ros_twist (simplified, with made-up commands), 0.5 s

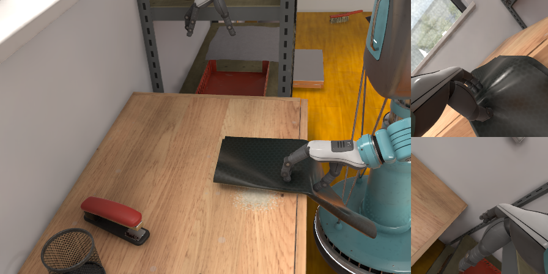R 565 41 962, 0 0 -100, 100 0 0, 96, tips 15 -12 123, 21 106 124, 4 106 125. L 305 427 802, 45 1 -89, -89 0 -45, 53, tips 15 -13 124, 21 -81 126, 4 -81 126. Camera 333 1090 1411, 20 -78 -60, -98 -20 -8

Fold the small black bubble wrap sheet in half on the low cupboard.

right_twist: {linear: {x: 0.000, y: 0.000, z: 0.000}, angular: {x: 0.00, y: 0.00, z: 0.00}}
right_gripper: {position: 0.096}
right_thumb: {thumb_x: 0.000, thumb_y: 0.000, thumb_z: 0.000}
right_index: {index_x: 0.000, index_y: 0.000, index_z: 0.000}
right_middle: {middle_x: 0.000, middle_y: 0.000, middle_z: 0.000}
left_twist: {linear: {x: 0.003, y: -0.003, z: -0.009}, angular: {x: -0.01, y: -0.31, z: -0.02}}
left_gripper: {position: 0.051}
left_thumb: {thumb_x: 0.000, thumb_y: 0.000, thumb_z: 0.000}
left_index: {index_x: -0.002, index_y: 0.000, index_z: 0.000}
left_middle: {middle_x: 0.000, middle_y: 0.000, middle_z: 0.000}
